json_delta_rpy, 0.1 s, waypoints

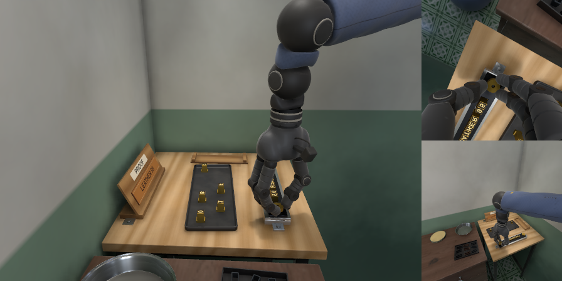R 744 -187 47, 0 0 -100, 56 83 0, 13, tips 0 -19 177, 15 16 178, -15 17 178. Base. Camera 530 341 406, 56 -75 -36, -80 -60 -1

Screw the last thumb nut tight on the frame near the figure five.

{"arm": {"position": {"x": 1.1, "y": 1.2, "z": -0.5}, "rotation": {"roll": 0.0, "pitch": 0.1, "yaw": -23.0}, "grip": 0.01, "thumb": {"thumb_x": 0.0, "thumb_y": 9.7, "thumb_z": -3.4}, "index": {"index_x": 0.0, "index_y": -6.3, "index_z": -2.3}, "middle": {"middle_x": 0.0, "middle_y": -6.9, "middle_z": -2.8}}}
